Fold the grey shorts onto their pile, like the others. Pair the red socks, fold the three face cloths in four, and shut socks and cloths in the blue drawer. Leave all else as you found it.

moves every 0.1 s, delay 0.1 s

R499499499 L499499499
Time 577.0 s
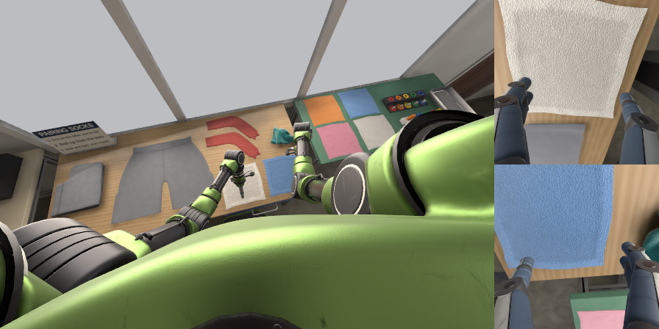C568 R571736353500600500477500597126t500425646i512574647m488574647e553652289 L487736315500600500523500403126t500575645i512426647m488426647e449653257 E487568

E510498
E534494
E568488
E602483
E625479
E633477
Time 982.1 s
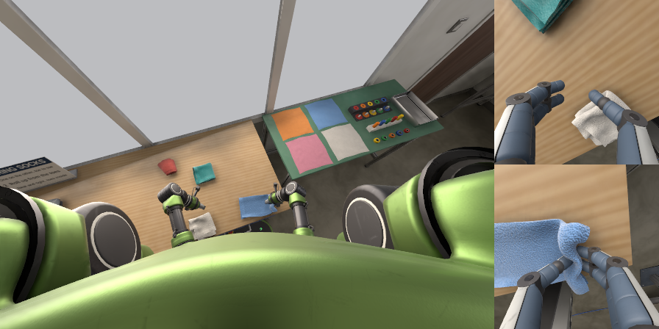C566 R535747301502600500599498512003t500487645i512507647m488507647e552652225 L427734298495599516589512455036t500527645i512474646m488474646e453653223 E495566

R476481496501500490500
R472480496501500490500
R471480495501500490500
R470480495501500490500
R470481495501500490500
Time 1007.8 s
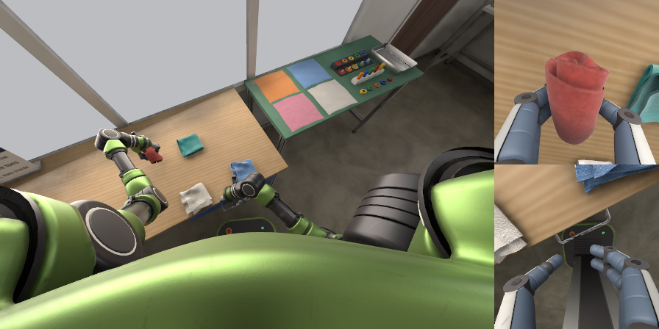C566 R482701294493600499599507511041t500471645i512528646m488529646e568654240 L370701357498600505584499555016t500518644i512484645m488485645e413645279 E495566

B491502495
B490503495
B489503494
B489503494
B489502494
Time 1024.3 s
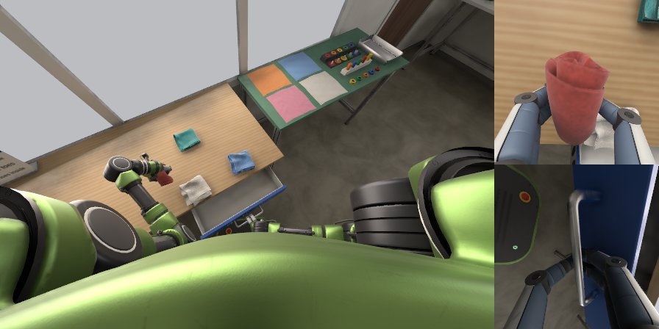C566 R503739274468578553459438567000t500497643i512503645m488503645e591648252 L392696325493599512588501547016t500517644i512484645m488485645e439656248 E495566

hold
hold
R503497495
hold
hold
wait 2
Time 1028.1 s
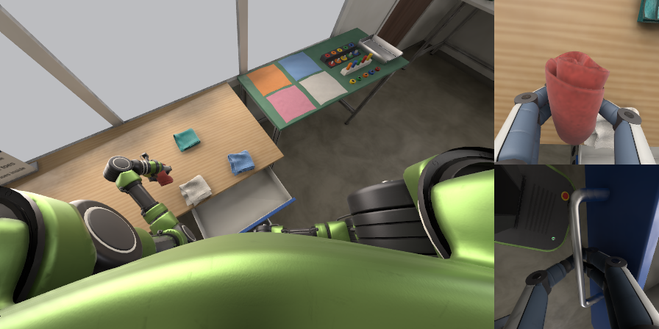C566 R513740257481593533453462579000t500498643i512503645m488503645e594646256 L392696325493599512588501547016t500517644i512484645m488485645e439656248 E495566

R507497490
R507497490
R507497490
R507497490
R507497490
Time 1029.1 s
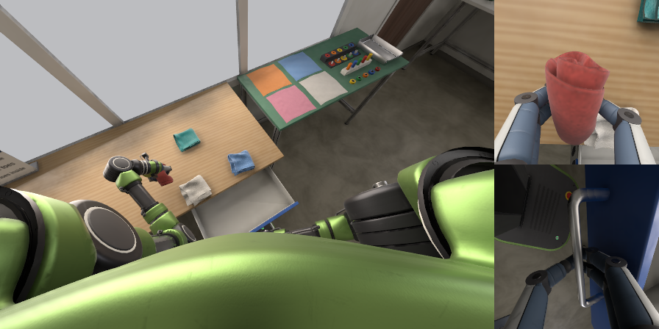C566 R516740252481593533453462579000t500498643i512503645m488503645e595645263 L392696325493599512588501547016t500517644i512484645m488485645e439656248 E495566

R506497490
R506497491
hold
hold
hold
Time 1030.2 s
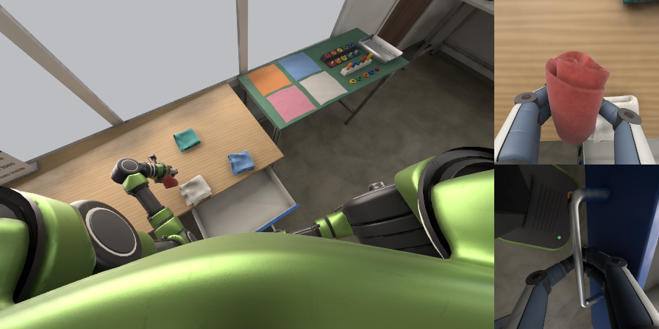C566 R517740250481593533453462579000t500498643i512503645m488503645e595645267 L404696321490598515594504533016t500517644i512484645m488485645e445656240 E495566

L550498480502518505500
L550498481502519505500
L549498480502519505500t500496499
L549498480502519505500
L549498480502519505500
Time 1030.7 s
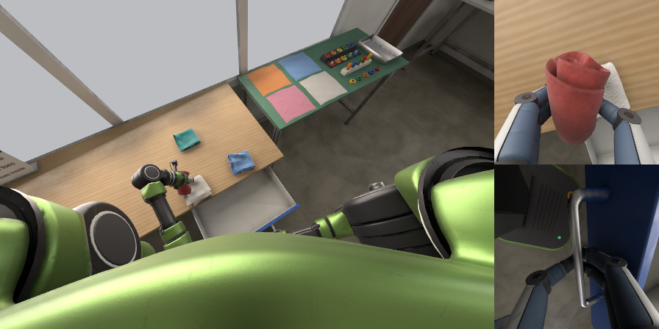C566 R517740250481593532453462580000t500498643i512503645m488503645e594645267 L424695313487597520599511508015t500517644i512484645m488485645e452654225 E495566

L548501481501519505500i500504499
L547503483500520505500
L545506484499521505500
L543508485498522505500m500503499
L541509485498522505500
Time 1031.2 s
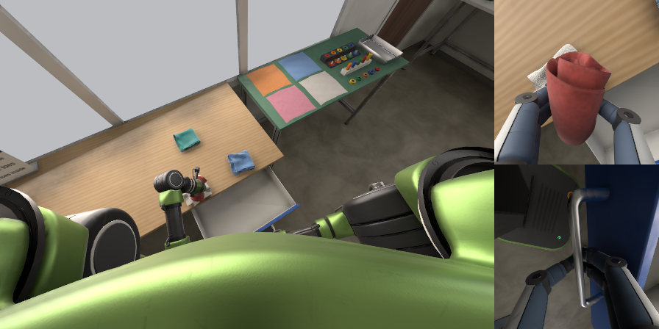C566 R517740250481593532453462580000t500498643i512503645m488503645e594645267 L442697307486596524596519480015t500517644i512485645m488485645e446650213 E495566

L540509486498522506500
L541510486498522505500
L541510486497522505500
L541510486497522505500
L540510486497522505500m500503500
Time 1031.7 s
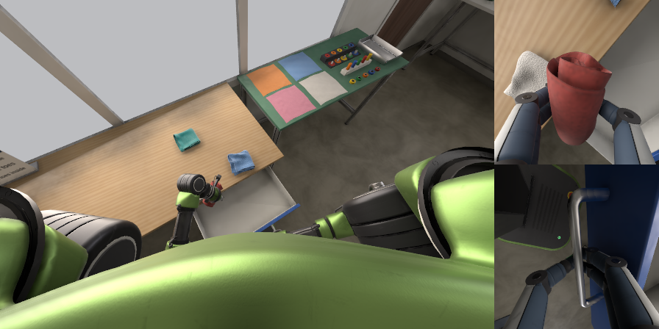C566 R517740250481593533453462579000t500498643i512503645m488503645e595645267 L459701302485596525584525451014t500517644i512485645m488485645e434650213 E495566

L540511486497522506500
L539513487497521505500
L534521491496520504500t500496499m500503499
L528531495495518502500i500504499
L521541500493517501500
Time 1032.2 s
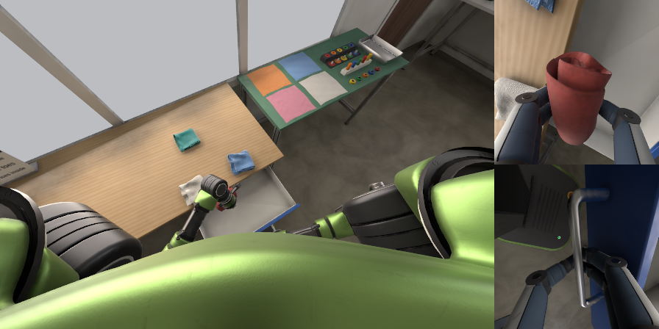C566 R517740250481593533453462579000t500498643i512503645m488503645e595645267 L473707298485596525566528430014t500517644i512485645m488486646e428652220 E495566

L516546503493515500500
L511549505493512499500t500496499
L507550507493510498500m500503499
L502550508493506497500
L498547508494503497500
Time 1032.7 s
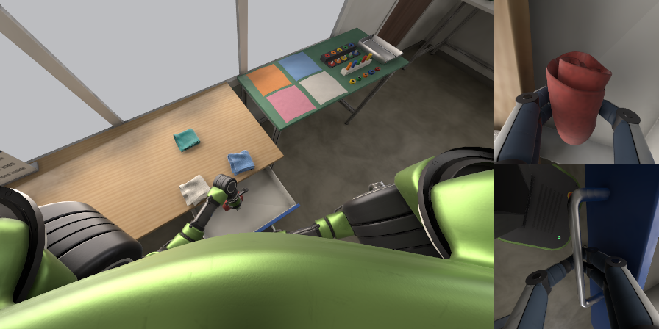C566 R517740250481593532453462579000t500498643i512503645m488503645e594645267 L478726300490598518552521417013t500516644i512486645m488486645e432655229 E495566

L497534505
hold
hold
hold
hold
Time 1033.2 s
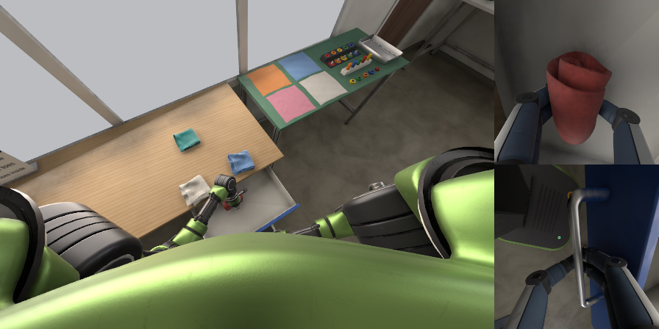C566 R517740250481593532453462579000t500498643i512503645m488503645e594645267 L478737301492599514551516415013t500516644i512486645m488486645e436656234 E495566

hold
hold
hold
L499499499
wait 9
L500501499
L500504499
L500506500
L500507500
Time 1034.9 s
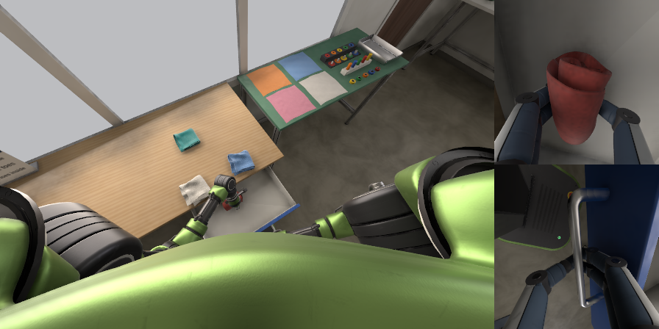C566 R517740250481593532453462579000t500498643i512503645m488503645e594645267 L477737302492599514551516415013t500516644i512486645m488486645e436656234 E495566

L500507499
L499507499
L500506498
L500506498
L501505498
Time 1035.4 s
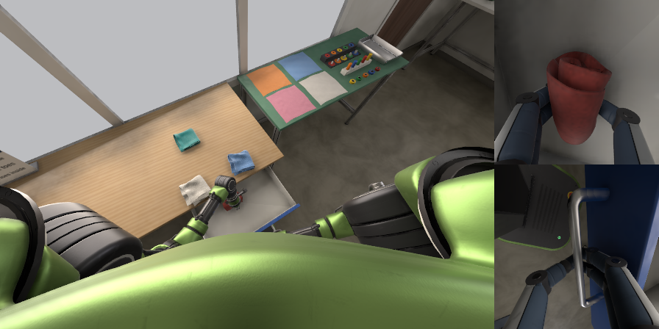C566 R517740250481593532453462579000t500498643i512503645m488503645e594645267 L477740302492599514551516415013t500516644i512486645m488486645e436656235 E495566

L501505498
L500505498
L500506498
L500506498
L501506498
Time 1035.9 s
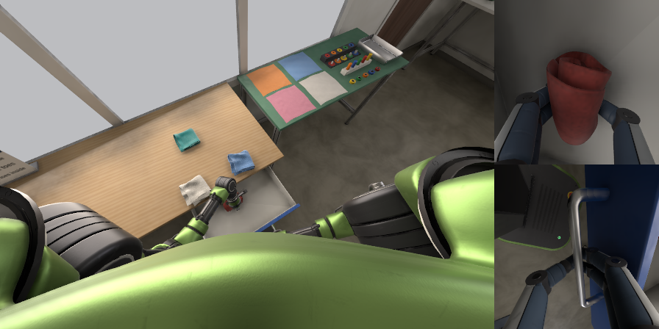C566 R517740250481593532453462579000t500498643i512503645m488503645e594645267 L478743301492599514551516415013t500516644i512486645m488486645e436656236 E495566

R500500499 L500499499t500496499
hold
hold
hold
Li500504499
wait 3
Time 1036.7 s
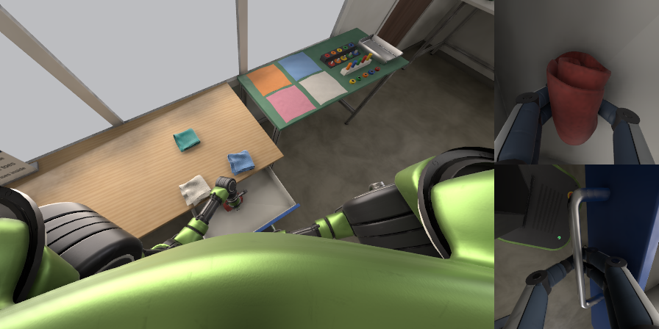C566 R517740250481593532453462580000t500499643i512503645m488503645e594645267 L478743301492599514551516415013t500516644i512485645m488486645e436656236 E495566

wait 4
Lt500503500i500498500m500497500
Lt500516502i500484502m500483502
Lt500525501i500475501m500475501
Lt500525501i500476500m500477500
Lt500523500i500485499
Lt500519500m500493500
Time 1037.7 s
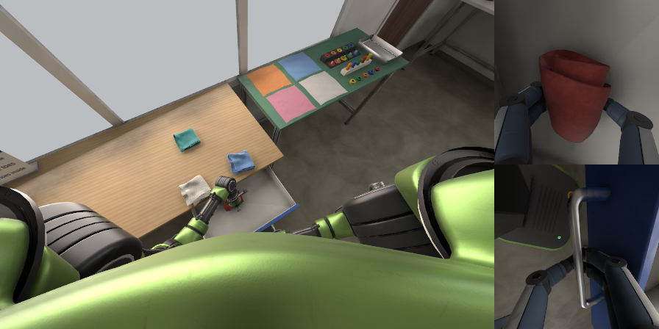C566 R517740250481593532452462580000t500499643i512503645m488503645e594645267 L478742302492599514551516415055t500535645i512462647m488463647e436656236 E495566

Lt500517500i500498500
Lt500514500
hold
L499503497
Lt500507501
Lt500505501
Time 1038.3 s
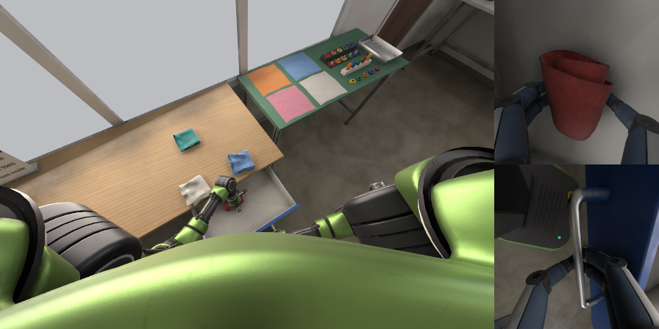C566 R517740250481593532452462580000t500499643i512503645m488503645e594645267 L478742302493599513551515415073t500548645i512458647m488458647e437656236 E495566

Lt500504501
L499503497t500503501
Lt500502501
L499502498t500502501
Lt500501501
L499502498
Lt500500501
hold
L499502498t500499500
Lt500499500
Lt500498500
L499501498t500498500
hold
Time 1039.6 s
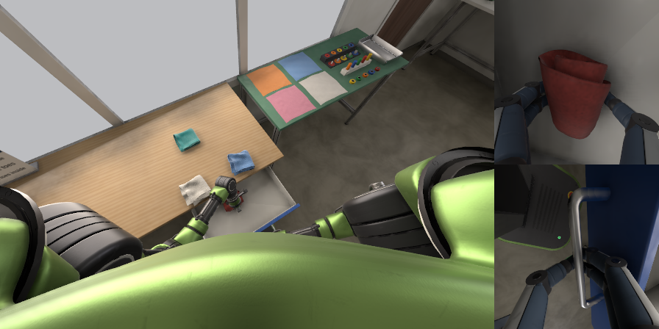C566 R517740250481593532452462580000t500499643i512503645m488503645e594645267 L478741301493599513551515415070t500545646i512458647m488458647e436656236 E495566

Lt500498499
Lt500498499
hold
Lt500498500
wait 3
Rt500513492i500489495m500489494 L497500497t500503500i500497500m500497500
Rt500502499i500498499m500497499 L494500495t500507500i500494500m500494500
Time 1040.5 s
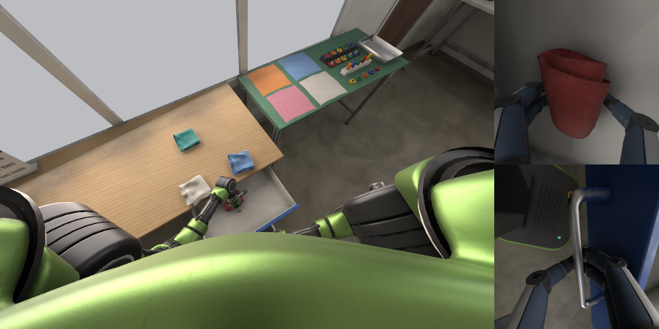C566 R517740250481593532452462580000t500499643i512503645m488503645e594645267 L478742301492599514551516415067t500542645i512458647m488458647e436656236 E495566

Rt500492502i500506501m500506501 L492500493501501500500t500509500
Rt500484502i500515501m500514501 L491500492t500508501
Rt500485502m500514501 L491500492t500506501
Ri500509501 L491501491501500501500t500504500
Ri500504501 L491501491
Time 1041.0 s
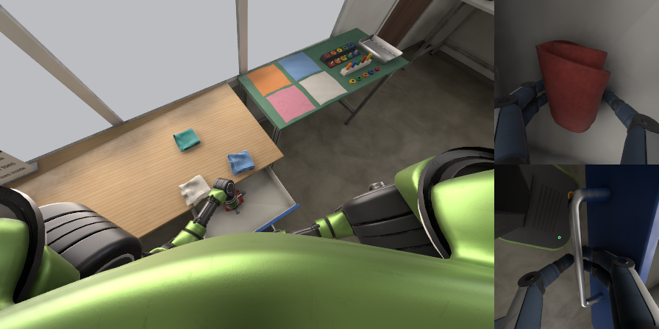C566 R517740250481593532453462580011t500485645i512514646m488513646e594645267 L475741299493599514550516415081t500550646i512452647m488453647e435655233 E495566

R500499499 L490501491502500501500
R500496499t500499500 L488499489503500502500t500501500
R501493499499500500500 L485496486504500503500t500499500
R502491499 L483494484505500503500
R502489499498500499500 L483492483506500503500t500498500
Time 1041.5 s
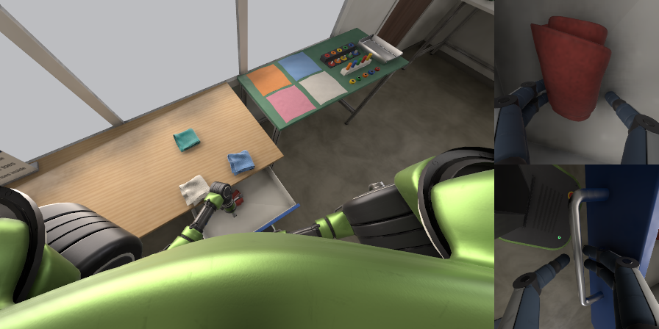C566 R518739250481593532452463580020t500481646i512518647m488518647e595644267 L470741294490598517550519416082t500552645i512452647m488453647e431654225 E495566

R502487499497500498500 L487487483506500503500t500498500
R502485499496500498500 L491483483505500503500t500498500
R502483500495500497500 L495480484504500503500
R503481500495500497500 L497478484504500502500
R502475503496500497500 L499474487
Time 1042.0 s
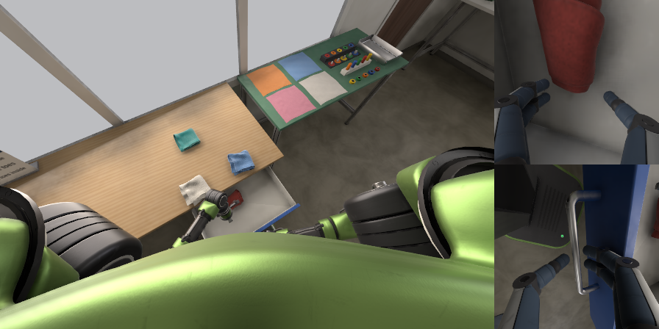C566 R518734250483594528452467581020t500481646i512518647m488518647e598643265 L466735289487596523549527417080t500550645i512452647m488452647e426651218 E495566

R502469505497500498500 L501469490502499500500
R501464506498500498500 L502465492501497500500
R501465506498500498500 L503465493
R501474505 L503475495500498500500
L501486497
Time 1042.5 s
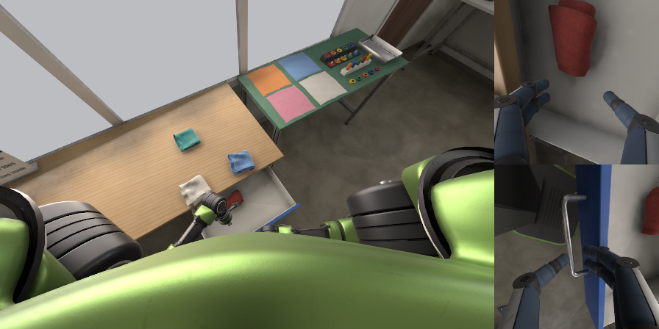C566 R519722251486596523451473583020t500481646i512518647m488518647e602642259 L466723285486596526551530419080t500550645i512452647m488452647e420648213 E495566

hold
hold
L500500500
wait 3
R499500500 L500501501
hold
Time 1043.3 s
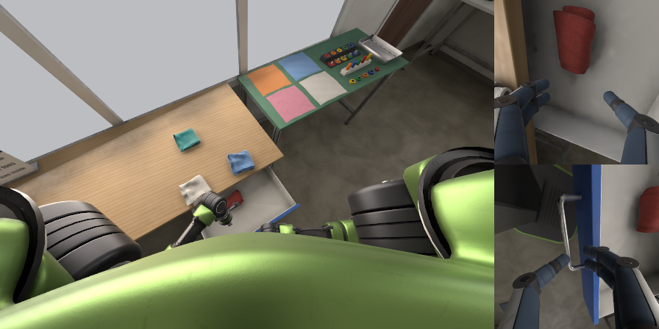C566 R520718252487596523450474583020t500481646i512518647m488518647e602641257 L467720284485596526551529419080t500550645i512452647m488452647e420648213 E495566

hold
hold
R497489510502506503500t500496500i500504500m500504500 L496483504502496500500t500496500i500504500m500504500
R495480521504511507500t500488500i500513500m500512500 L492467509504493500500t500488500i500512500m500512500
R492476534504516509500t500486500i500515500m500514500 L489453514506491500500t500488500i500512500
R490480542503519509500i500511500 L486452518507490499500t500493500i500506500m500506500
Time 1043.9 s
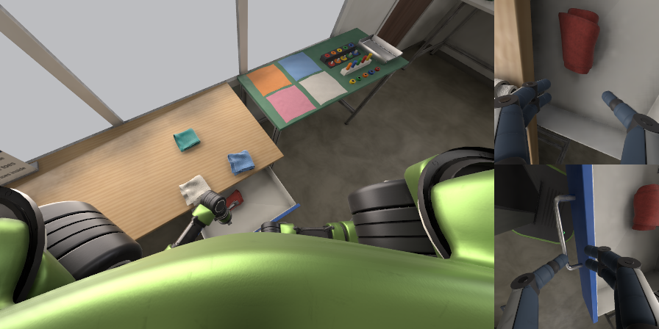C566 R519716254485596525455471585029t500476646i512522647m488522647e603641254 L466716285485595526554530421072t500545645i512456647m488457647e420647211 E495566

R488484547501520508500 L482459526506487498500t500496500i500503500m500503500
R488487549500521508500 L477470534504484496500t500497500i500503500m500503500
R488487550500520508500 L474480541502482495500i500502500m500502500
R489489550500521508500 L472487546501481494500t500494499i500505499m500505499
R490490549498520508500 L471490547501481493500t500499500i500501500m500501500
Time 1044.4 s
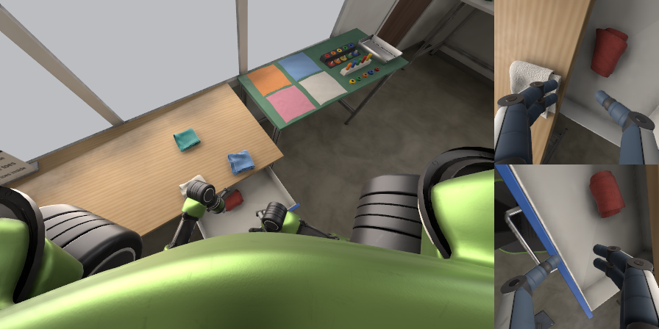C566 R514708275481593531486466593050t500466646i512533647m488533647e592642227 L457700298483594530570532437054t500536645i512465647m488465647e433649212 E495566

R491491546497521507500 L470491548501481493500t500496500i500504500m500504500
R492492542495520505500 L470491548502481493500t500501500i500501500m500501500
R492493539494520504500 L470491548502480494500
R492494537493520504500 L471492548501480494500m500499500
R493495537492521504500 L473494548501480495500
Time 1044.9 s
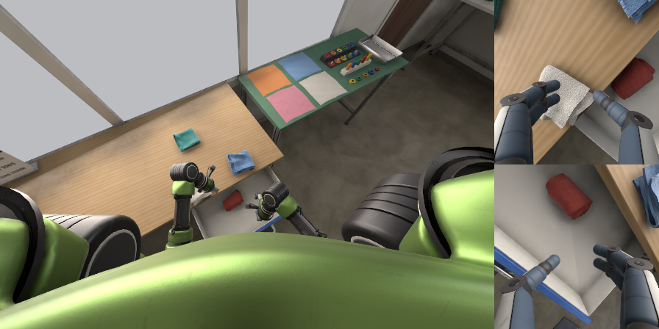C566 R510705291482593531513471595050t500466646i512533647m488533647e577647223 L447697316485595527586526457049t500534645i512468646m488468646e441654223 E495566

R494495537492521504500 L476496549500480496500
R494495537492520504500 L479498551500480497500
R494494537492520504500 L481499552500479498500
R494494536492520504500 L482499552500479498500
R494494536492520504500 L482500551499479499500
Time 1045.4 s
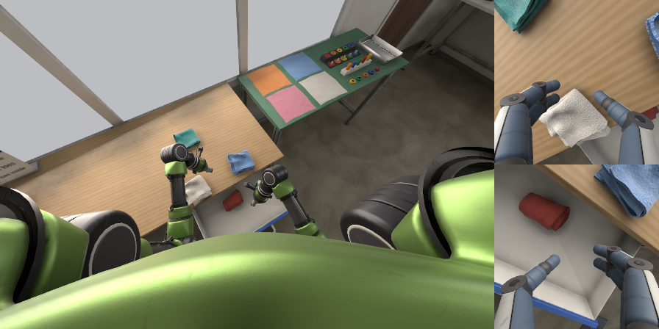C566 R508703307485596524544484589050t500466646i512533647m488533647e562653234 L437696338483596522597520486050t500534645i512467646m488467647e441656247 E495566

R494494536493520504500 L482499551499479499500
R494494536493520503500 L482500551499479499500
R494494536493520503500 L482499551500479498500
R494495537492520504500 L482500551500479498500
R493495539491520504500 L481499551500479498500
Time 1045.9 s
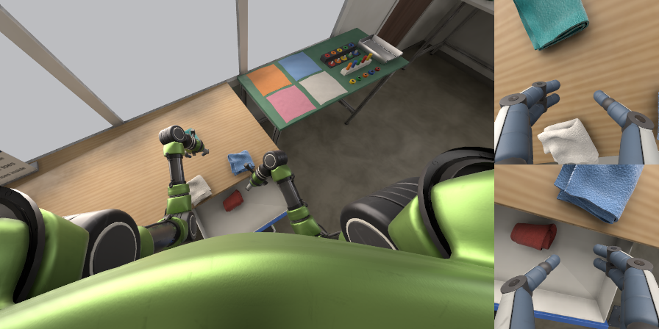C566 R506701320486597519565495576050t500466646i512533647m488533647e556656243 L430696356480597515598518512050t500534645i512467646m488467647e438655263 E495566

R492497544490519503500 L482500551500479498500
R490498549488518502500 L482501552499480498500
R490499553487517502500 L483504552498483499500
R489499554486517502500 L483507552497486499500
R489500555486517502500 L483509552496487499500
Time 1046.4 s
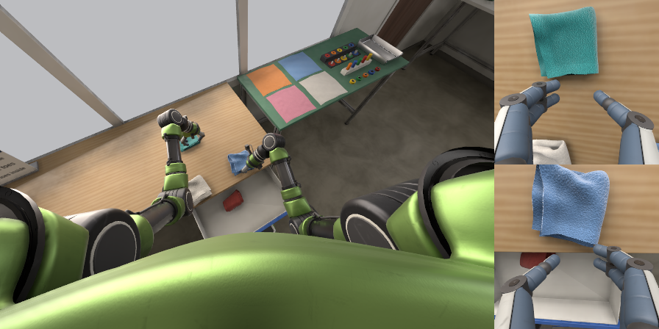C566 R502700338486599507583508555050t500466646i512533647m488533647e549656262 L422697378480598507591516539050t500534645i512467646m488467647e434648282 E495566

R490500552487516502500 L484509549496488499500
R493499537491511501500 L488506535497492499500
hold
hold
hold
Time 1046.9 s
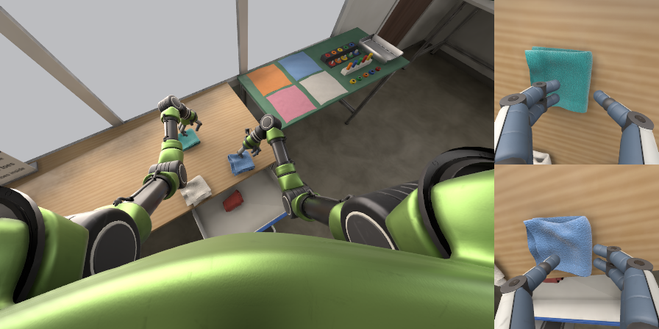C566 R499701356484599493591517537050t500466646i512533647m488533647e545652281 L417701394481598498585518550050t500534645i512467646m488467647e430636301 E495566

hold
hold
hold
R500500501
hold
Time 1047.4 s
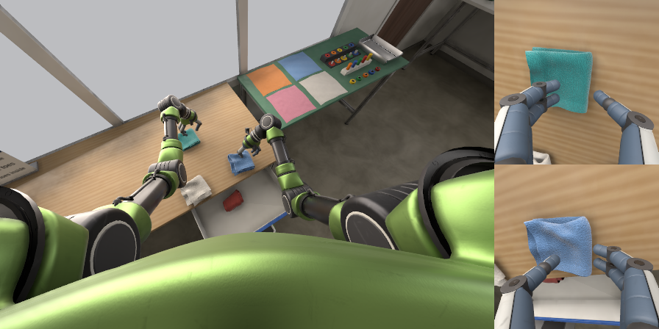C566 R499700356484599494592517536050t500466646i512533647m488533647e544652282 L417700395481598499585517550050t500534645i512467646m488467647e430636302 E495566

hold
R501500499
hold
hold
hold
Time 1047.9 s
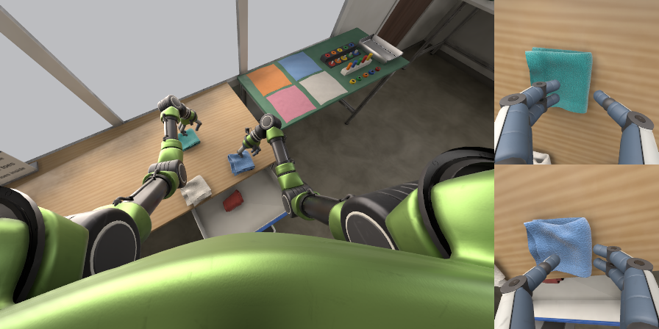C566 R499701357484599494592517536050t500466646i512533647m488533647e544652282 L417700395481598499585517550050t500534645i512467646m488467647e430636301 E495566

hold
L500507500
L500516500499500500500
L500523500
L500524500499499499500
L500520500
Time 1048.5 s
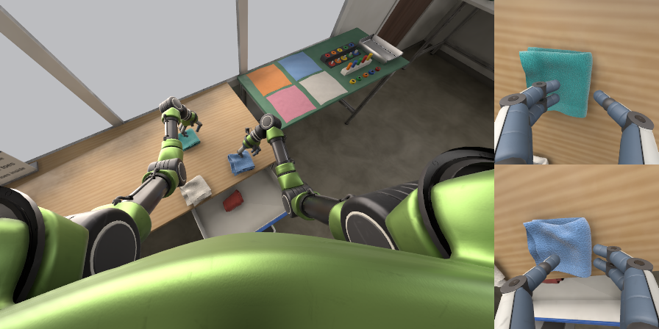C566 R499701357484599494592517536050t500466646i512533647m488533647e544652282 L417704395481598498585518550050t500534645i512467646m488467647e430635303 E495566

L500514500
L500510499500500500500
L500507499
L500505499
hold
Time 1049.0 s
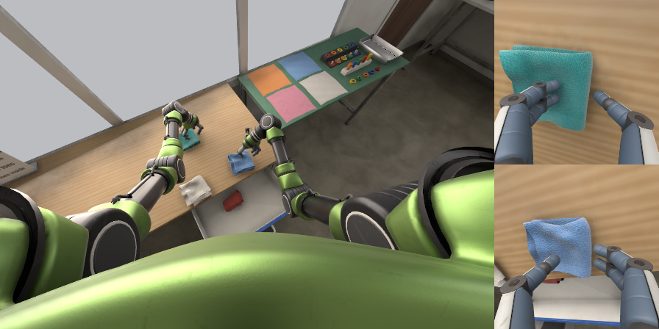C566 R499701356484599494592517536050t500466646i512533647m488533647e544652282 L416711395482598497585517551050t500534645i512468646m488467647e429633305 E495566

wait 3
Li500499501
L500501499
hold
L500502498
R500499499
hold
Li500499500
hold
L500502499t500500501
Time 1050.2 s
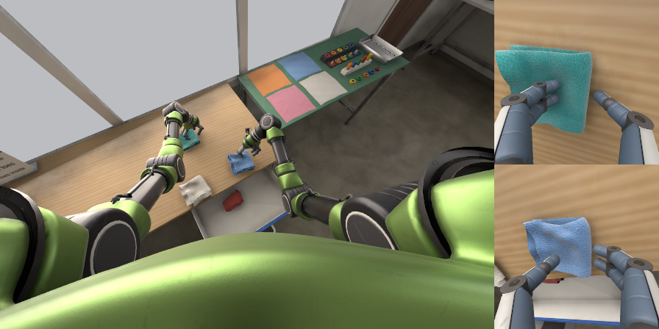C566 R499701357484599494592517536050t500466646i512533647m488533647e544652282 L416712395481598497585518550050t500534645i512467647m488467646e429633305 E495566

hold
hold
Lm500500501
Li500499500
hold
L499502498
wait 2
Lt500501500
L498502498500500501500t500495500i500505501m500506500
L497502497499500502500i500505500
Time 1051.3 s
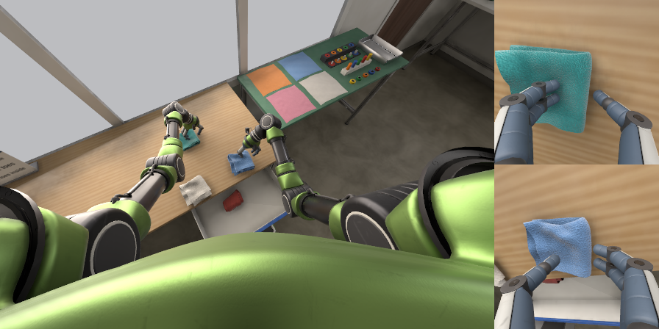C566 R498701357484599494592517536050t500466646i512533647m488533647e544652283 L416712396482598497585517550050t500534646i512467646m488467647e429633306 E495566

L496502496498500503500t500495500i500505500m500506500
L495501495497500504500t500494500i500506500m500506500
L495501495497500505500t500494500m500506500
L496501495497500505500t500494500i500505500m500506500
L496501496497500505500t500494500i500505500m500506500
